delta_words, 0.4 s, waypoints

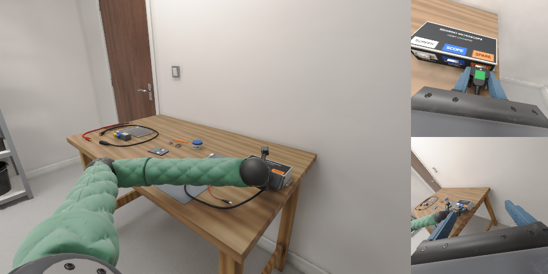R 484 140 258, 1 26 96, 99 14 -4, 110. L 255 426 652, 54 55 64, 76 1 -64, 39. Camera 1278, 0 36 93, 100 0 0

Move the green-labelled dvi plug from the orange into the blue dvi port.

R right 0 tipaway 0 L left 7 near 9 tipnear 1 cw 1 close 10
